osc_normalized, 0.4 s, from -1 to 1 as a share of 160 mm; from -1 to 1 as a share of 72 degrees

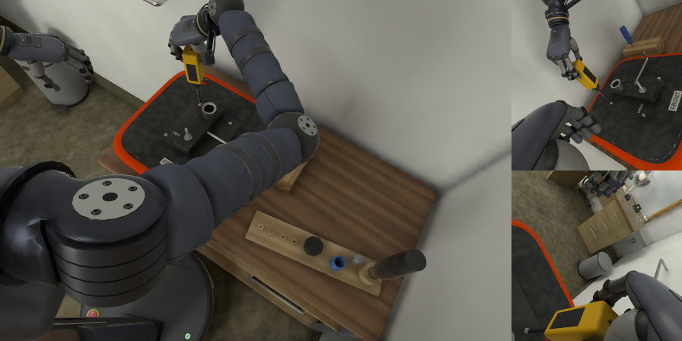R 605 -115 280, 26 1 -97, 0 100 1, 36, tips 14 21 124, 23 72 125, 6 73 125, -10 43 56, -22 42 51. L 441 131 300, 6 -9 -99, -54 84 -10, 61, tips 15 -9 125, 21 -85 126, 4 -85 125, -12 -86 122, -27 -88 109. Base. Camera 22 -361 902, 43 3 -90, 19 -98 6

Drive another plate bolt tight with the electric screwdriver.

[0.003, 0.007, -0.077, 0.005, 0.000, 0.000, 0.56, 0.000, 0.000, 0.000, 0.000, 0.000, 0.000, 0.000, 0.000, 0.000, 0.000, 0.000, 0.000, 0.000, 0.000, 0.000, 0.000, 0.000, 0.000, 0.000, 0.000, 0.000, -0.27, 0.000, 0.000, 0.000, 0.000, 0.000, 0.000, 0.000, 0.000, 0.000, 0.000, 0.000, 0.000, 0.000, 0.000, 0.000, 0.000, 0.000, 0.000]
